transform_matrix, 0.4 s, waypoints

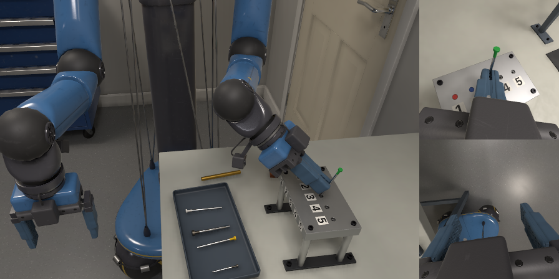R 571 -283 77, 0 0 -100, 0 -100 0, 94. L 605 186 140, 49 64 -59, 79 -61 0, 2. Camera 1004 -116 595, -77 18 -61, 21 98 1
right matrix: 1.000 0.001 -0.001 0.571 0.001 -1.000 0.000 -0.283 -0.001 0.000 -1.000 0.077; gripper: 0.094
left matrix: 0.358 0.792 0.495 0.605 0.463 -0.611 0.642 0.186 0.811 -0.001 -0.585 0.140; gripper: 0.002

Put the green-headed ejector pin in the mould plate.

right matrix: 1.000 0.000 -0.001 0.571 0.000 -1.000 0.000 -0.283 -0.001 0.000 -1.000 0.077
left matrix: 0.357 0.792 0.496 0.606 0.466 -0.611 0.640 0.187 0.810 0.002 -0.587 0.138; gripper: 0.000
